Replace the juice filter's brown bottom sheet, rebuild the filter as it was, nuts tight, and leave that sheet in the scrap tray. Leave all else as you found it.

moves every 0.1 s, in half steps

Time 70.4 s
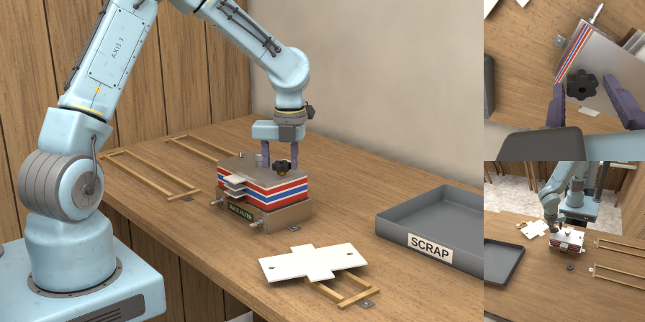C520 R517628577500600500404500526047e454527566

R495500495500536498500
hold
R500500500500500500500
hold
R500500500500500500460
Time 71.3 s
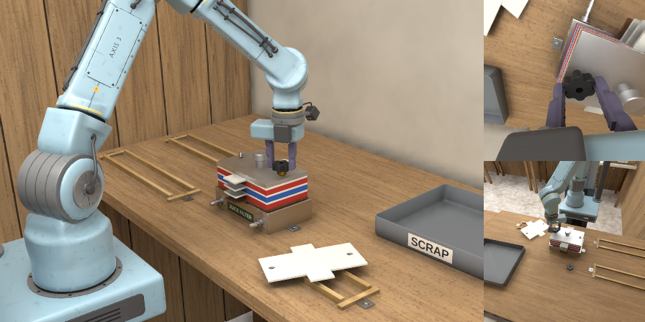C520 R516628577500600500409500541035e453527567

hold
hold
R504500503500470500500
R504500511500426500500
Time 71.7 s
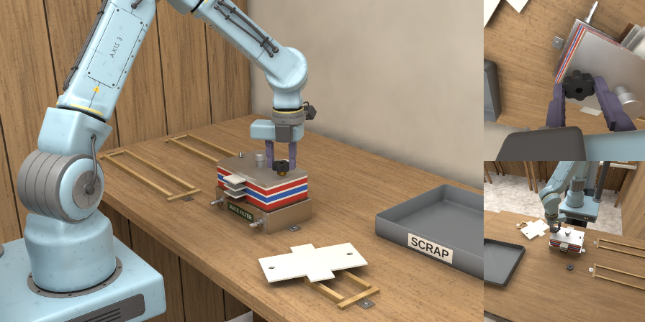C520 R516628578500600500404500526035e453526566

R502500516500396500500
R499500518500386500500
R496500516498388500500
R492500515498388500500
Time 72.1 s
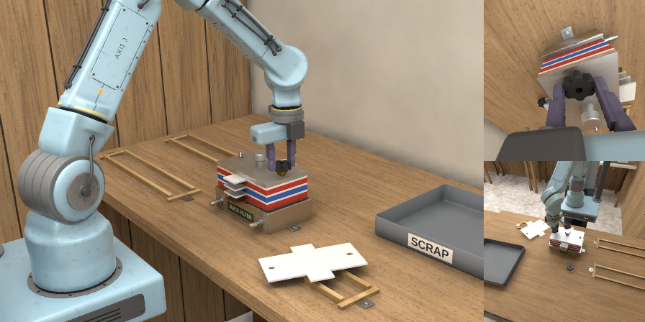C520 R515628581500600500416500445035e457524560

R490500513498386500500
R486498510498388500500
R485498508498388500500
R483498503498388500500
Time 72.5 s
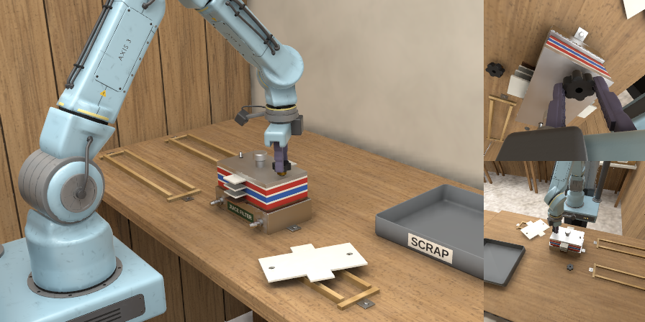C520 R512628583500600501486501401035e459523553

R484498500498388500500
R484498498498386500500
R485498494498386500500
R487498490498386500500
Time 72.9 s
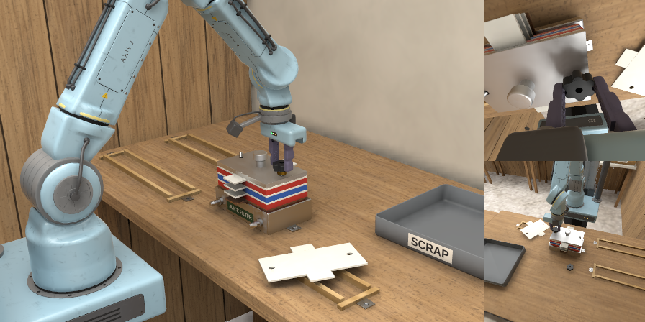C520 R509628582499600501565501424035e462521546

R490498488498388498500
R492496485498388498500
R497496483498388498500
R498496484498388498500
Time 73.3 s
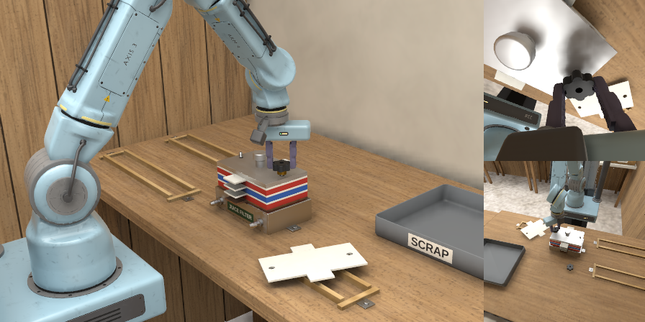C520 R507628579499600500600501499035e465520539

R502496484498388498500
R506496485500388498500
R510496485500386498500
R512496488500392498500
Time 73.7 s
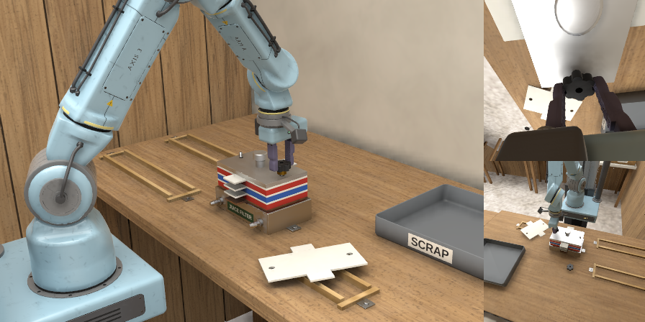C520 R509628575499600500567501574035e469521532

R511496492500416498500
R505498497500458500500
hold
R500500500500500500500
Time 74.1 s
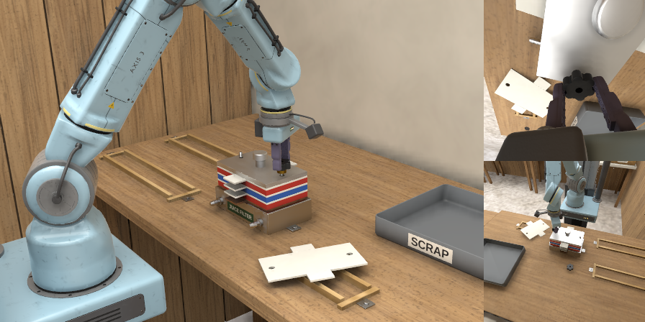C520 R510627575500600500544500590035e470522528

hold
hold
R498480500
R502464498500506500500
R515466496500540500500
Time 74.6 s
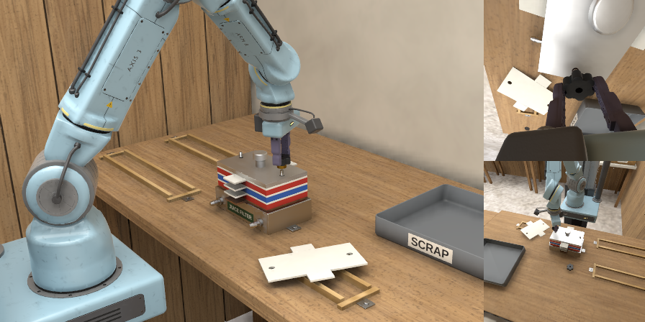C520 R510623575500600500545500589035e468520527

R527482494500576500500
R534506491500598500500
R538528490500606500500
R540544492500606500500
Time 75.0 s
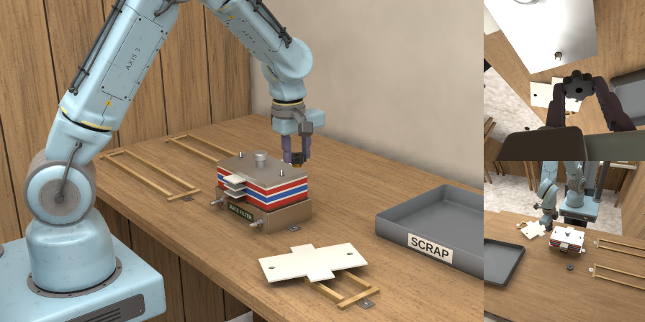C520 R517624573500600500591500541035e469521531

R538552492500606498500
R538558492500610498500
R538568492500610500500
R536580491500604500500
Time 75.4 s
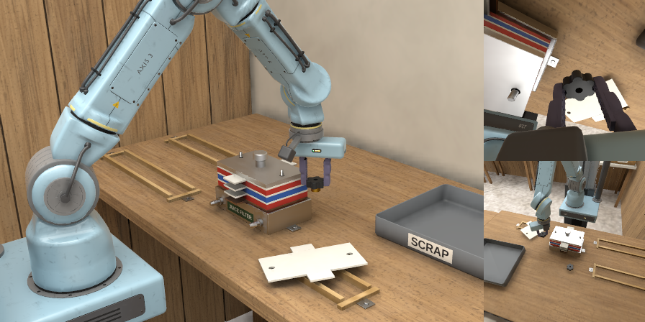C520 R525637571499600500592501462035e477528539

R536588491500596498500
R525584494500570498500
R513568496500540500500
R504546499500518500500
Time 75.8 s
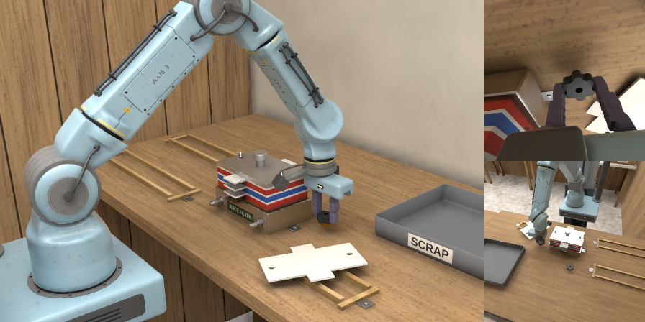C520 R530654570500600500560500420035e485539547

R502526500
R500510500
R500506500500500500500
hold
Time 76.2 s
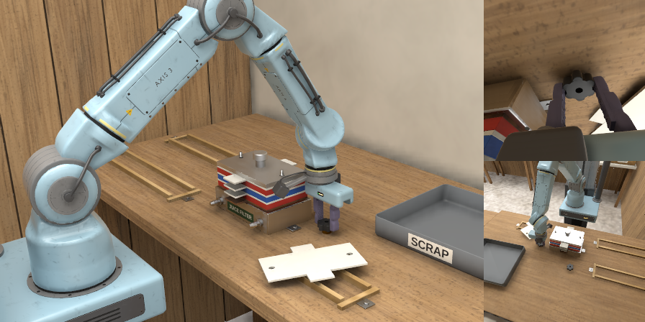C520 R531657570500600500558500418035e487541548

hold
R498506500500498500511
hold
hold
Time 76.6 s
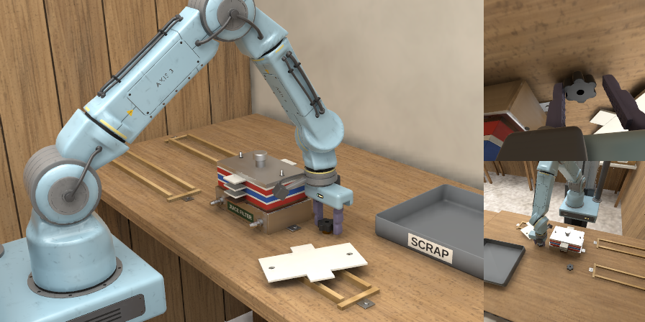C520 R531658570500600500558500419046e487542549

hold
R500480502
R497450504
R495424505
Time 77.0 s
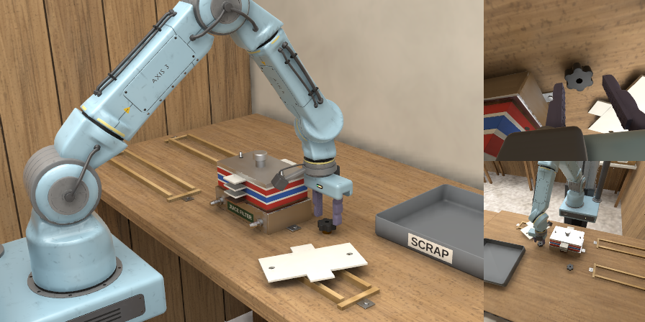C520 R530651570500600500558500419046e484538548

R493414507
R484410514
R470410524
R458420538
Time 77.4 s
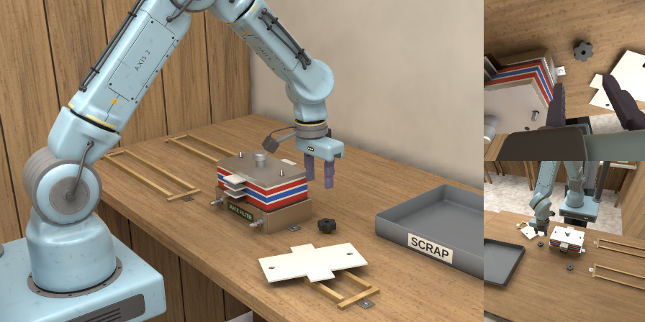C520 R526632574500600500558500419046e473528545

R446432546
R437444553
R432456558
R430470562
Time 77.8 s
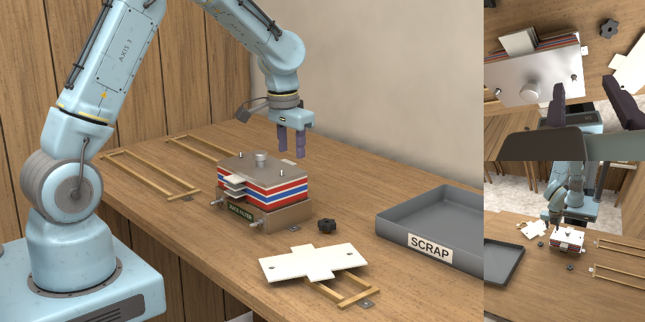C520 R512620586500600500558500419046e461521547

R425482565
R433492556
R447500544
R465504529
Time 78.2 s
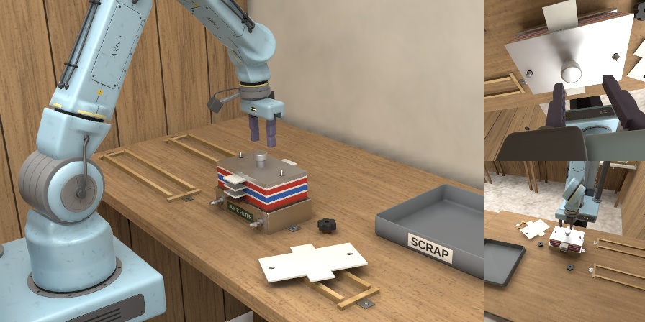C520 R498619597500600499558499419046e453518551

hold
hold
hold
hold
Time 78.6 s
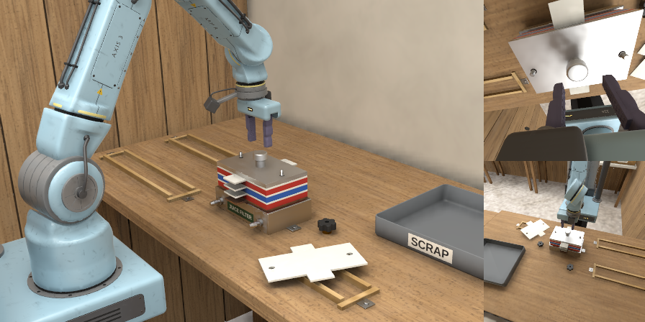C520 R497619598500600500558500419046e452518551

R502520500502502500500
R504538499
R505540497
R503534496
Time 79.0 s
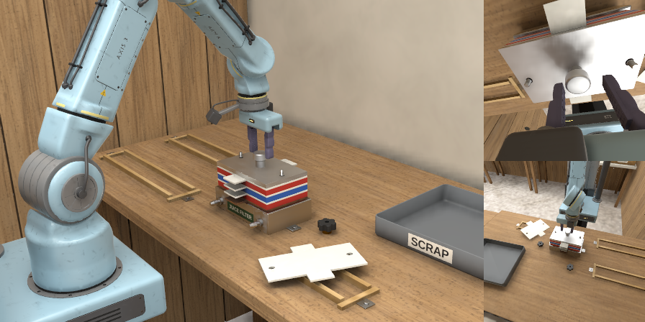C520 R498626597500600500558500418046e455520553

R502530498
R500528500
R500516500
hold
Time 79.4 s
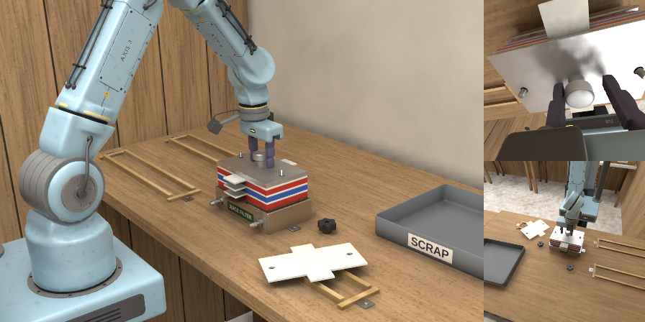C520 R498631597500600500558500418046e457523555

hold
hold
R498500500500500500460
R498500500500500500460
R500500500500500500460
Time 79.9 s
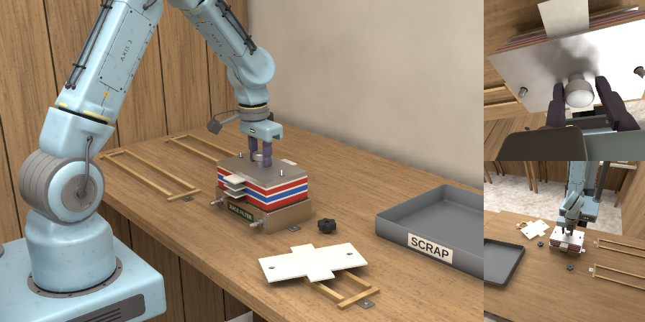C520 R498631597500600500558500418032e457522555

R500500500500500500468
hold
hold
R502480500
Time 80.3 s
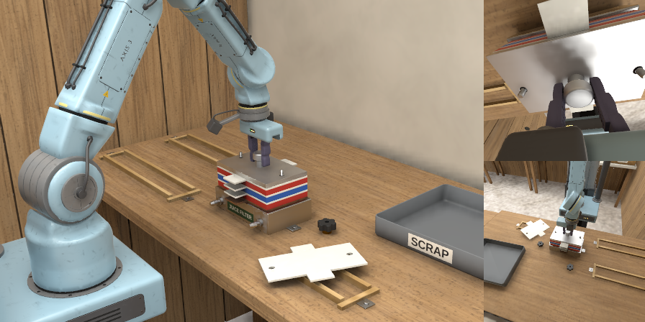C520 R498631597500600500558500418031e457522555

R502442500
R499430522
R489452561
R483484595
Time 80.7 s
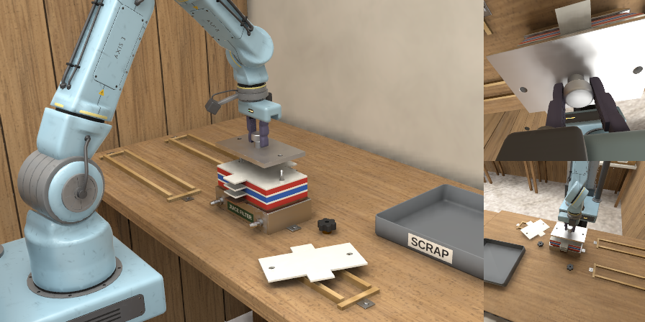C520 R497620603500600501558501418031e453520554

R482498602
R480506602
R480510604
R480514604
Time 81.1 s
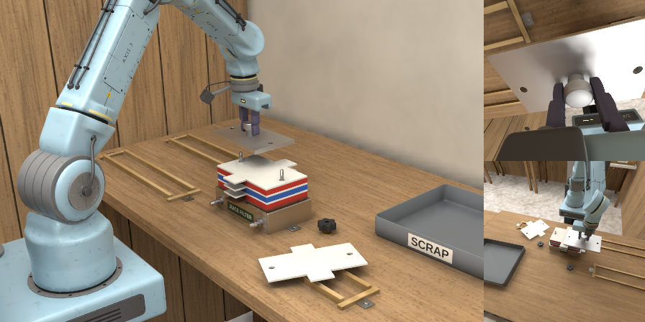C520 R493622626500600500558500418031e454528568

R482516600
R482522600
R481528596
R482538592
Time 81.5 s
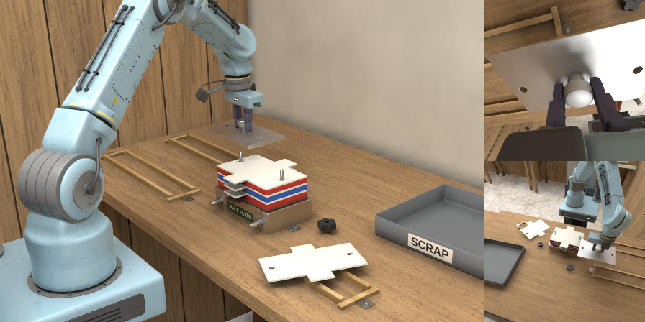C520 R489627647500600500558500418031e455540582

R484548593
R485558581
R488570567
R493574547
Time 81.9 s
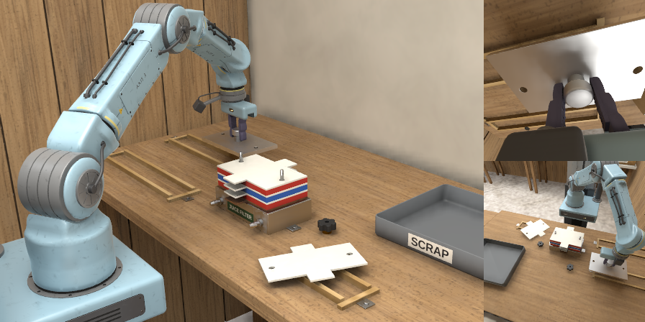C520 R485640665500600500558500418031e455558596

R496568526
R501548508
R500528502
R502512500
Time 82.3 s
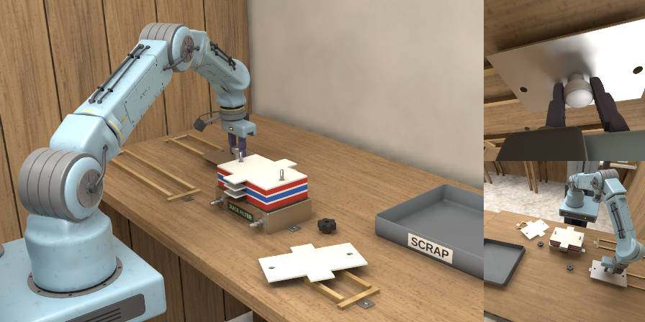C520 R485652669500600500558501418031e456566601

R500500498
R500498498
hold
hold
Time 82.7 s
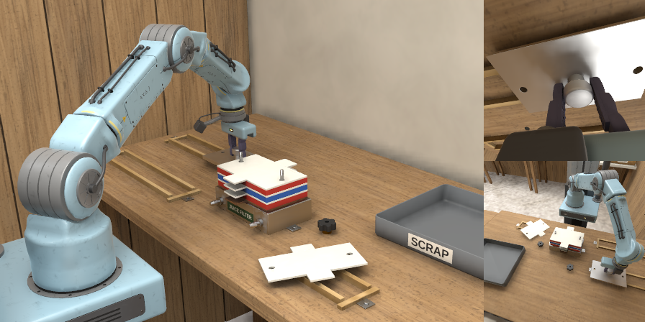C520 R485653669500600500558500418031e456567601

R500502498500500500525
hold
hold
hold
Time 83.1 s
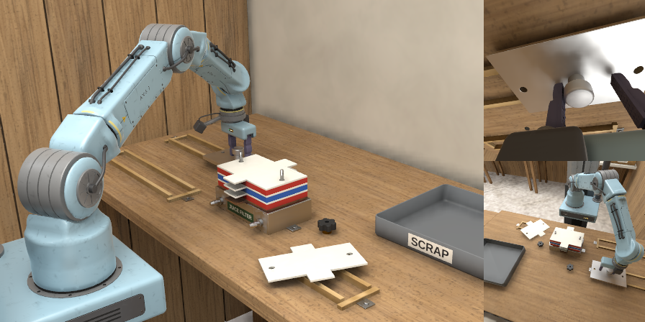C520 R485653669500600501558500418056e456567601

hold
hold
R500490500
R500470502
R497450504
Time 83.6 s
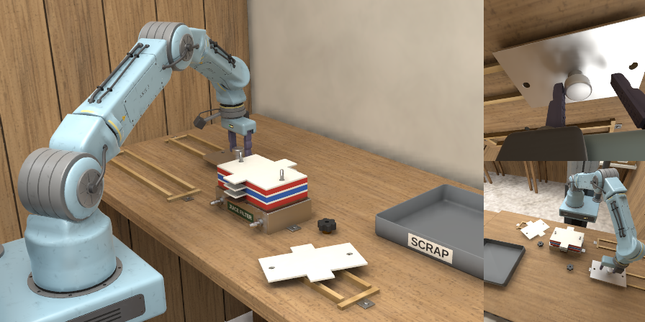C520 R485650669500600500558500418056e455565600

R497442504
R498442488
R498436463
R498442435
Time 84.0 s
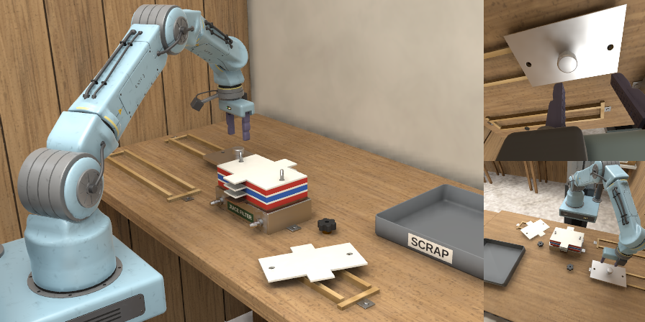C520 R484637666500600500558500418056e454556596

R497456415
R499470403
R498478398
R498486396
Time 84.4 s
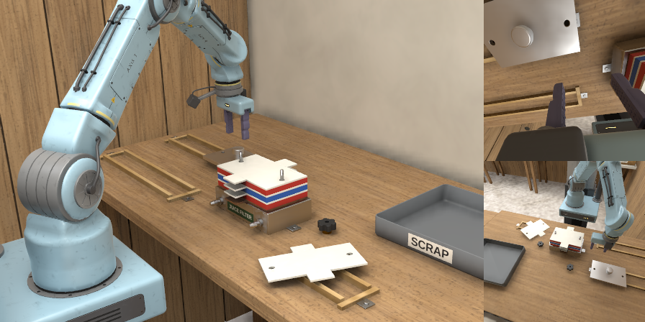C520 R484629642500600501558501418056e452538582

R496490396
R496492396
R496494394
R496498396
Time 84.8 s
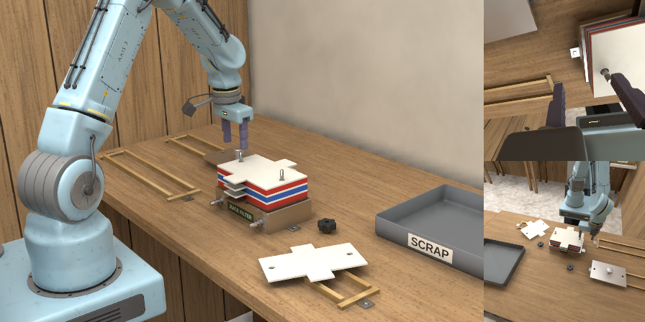C520 R483628620500600501558501418056e450526567

R496500396
R496502396
R496504394
R498506407
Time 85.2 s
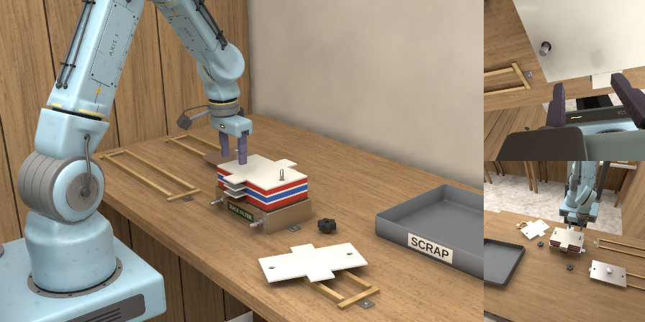C520 R482628600500600501558501418056e448518555

R497508427
R499506455
R499504482
hold
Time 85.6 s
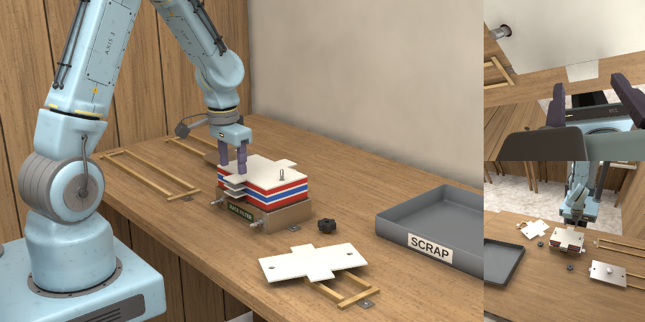C520 R482629589500600501558500418056e447516549

hold
hold
hold
R503520496
R505538495
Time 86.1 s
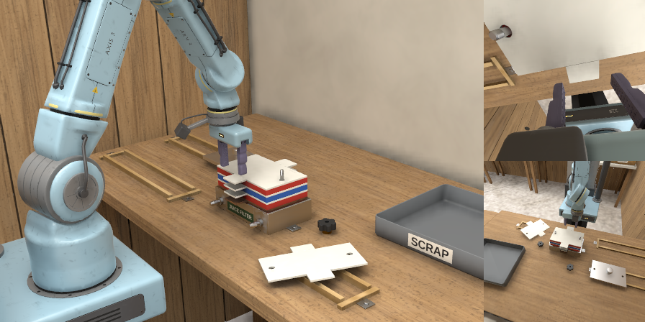C520 R482631589500600501558500418056e448516550

R505542495
R501530496
R498516498
hold
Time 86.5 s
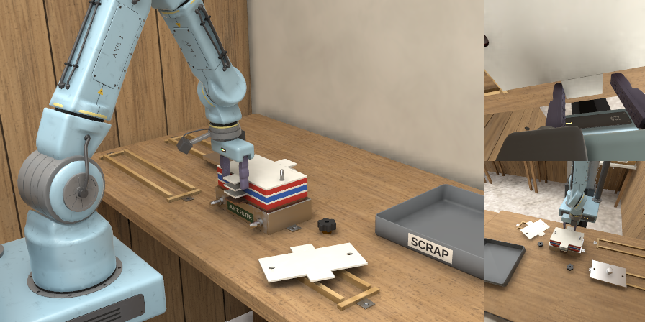C520 R483638588500600500558500418056e452519553

R500500500
hold
R500500500498500500460
R500500500500500500460
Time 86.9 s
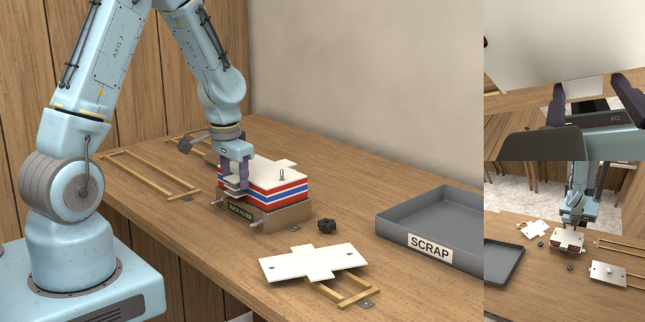C520 R483638588500600500558500418056e452519554

R500500500500500500460
R500500498500500500460
R500500500500500500490
R500500500500500500490
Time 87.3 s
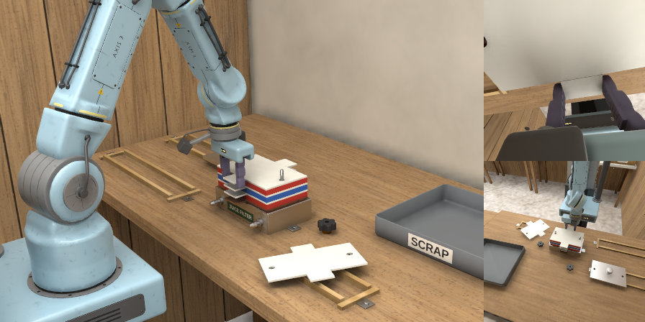C520 R483638588500600500558500418043e452519553

R500496500500500500490
R502482500
R502466500
R500452500
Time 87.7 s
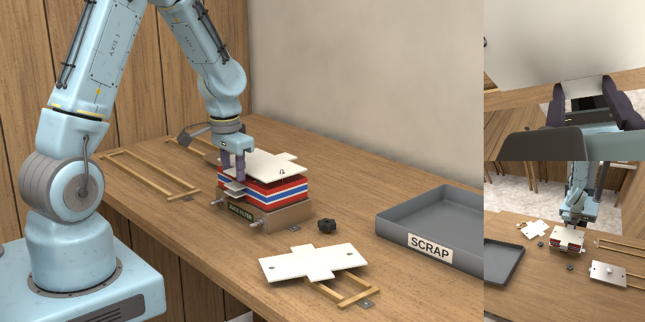C520 R483633588500600500558500418043e450518551

R493446503
R466456525
R436472549
R419488562
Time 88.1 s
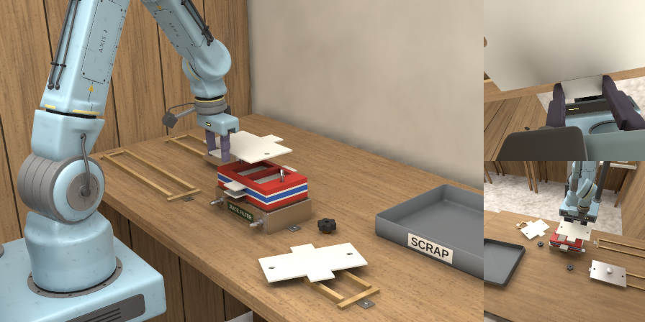C520 R473624595500600500558500418043e442514549

R415496564
R413502563
R415506564
R415512564
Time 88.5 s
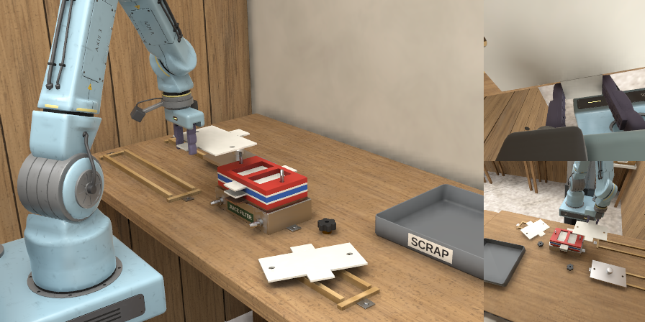C520 R455625608500600500558500418043e435515555

R415520564502502500500
R416530562
R422540559
R427554555
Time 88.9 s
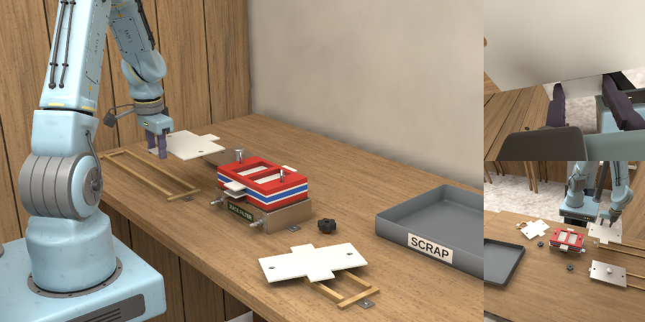C520 R437632621500600500557500418043e429519566

R436566549
R448582538
R463588529
R477582517
